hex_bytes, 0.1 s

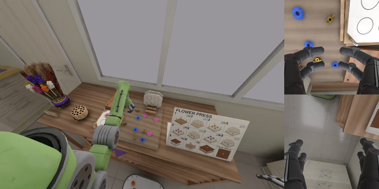R 585 606 -24, 0 100 0, 3 0 100, 126, tips 18 -74 147, 18 74 147, -18 74 147, -18 -74 147. L -128 649 478, 0 100 0, -95 0 32, 30, tips 18 23 131, 18 -23 131, -18 -23 131, -18 23 131. Base. Camera 759, 0 70 72, 100 0 0

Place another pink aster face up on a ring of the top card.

80080080080080080000080080080080080080080080080080080080079370280A8047FF81BC29800800800800800800800800800800800800800800800
